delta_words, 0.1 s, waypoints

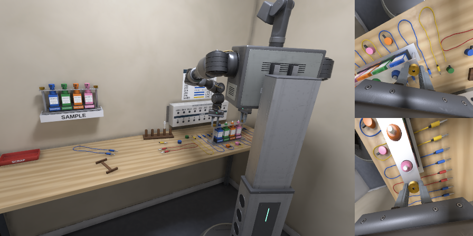R 580 517 1511, 0 100 0, -38 0 92, 25. L 314 518 1371, 0 100 0, -99 0 17, 25. Base. Camera 1477, 2 33 94, 100 -5 0

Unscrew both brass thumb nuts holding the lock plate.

R up 1 cw 1 open 13 L right 2 up 1 away 2 cw 1 open 13 B500500500
